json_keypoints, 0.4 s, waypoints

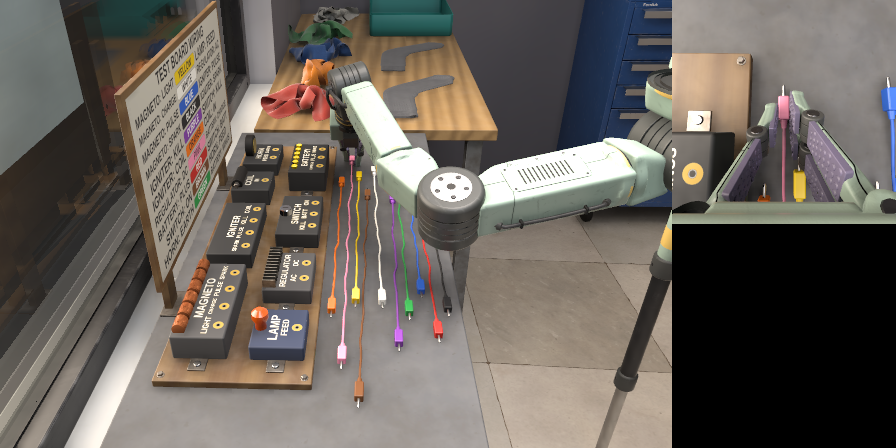R 725 -363 27, 0 -55 -84, -100 0 0, 11. Base. Camera 697 854 594, 5 -85 -52, -100 -4 -2
{"arm": {"points": [725.0, -297.7, 127.0, 740.1, -363.5, 26.5, 709.1, -363.5, 26.7]}, "base": [0.0, 0.0, 0.000]}

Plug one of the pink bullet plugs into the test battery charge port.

{"arm": {"points": [718.5, -325.3, 198.4, 739.5, -358.8, 84.7, 719.9, -354.6, 81.6]}}
